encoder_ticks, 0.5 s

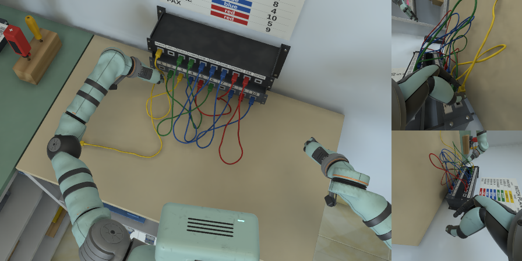R joints 90 87 -51 125 97 -68 5, 529 -200 244, 63 -24 -74, 35 94 0, 13, tips 13 21 104, 13 58 105, 6 36 62. L joints 67 66 -34 68 131 -80 -72, 663 337 105, 56 -1 -83, 1 100 0, 4, tips 13 -27 104, 13 -50 105, 6 -38 53. Torso joints 178. Base. Camera 21 11 1219, 41 11 -91, 33 -94 3
3075,3033,1472,3468,3152,1277,2100,13,13,21,104,13,58,105,6,36,62,2805,2796,1667,2818,3535,1143,1232,4,13,-27,104,13,-50,105,6,-38,53,178,0,0,2048

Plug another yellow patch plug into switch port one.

3075,3033,1472,3468,3152,1277,2100,13,13,21,104,13,58,105,6,37,62,2809,2788,1669,2805,3526,1150,1223,0,13,-32,103,13,-44,104,6,-38,55,178,0,0,2048
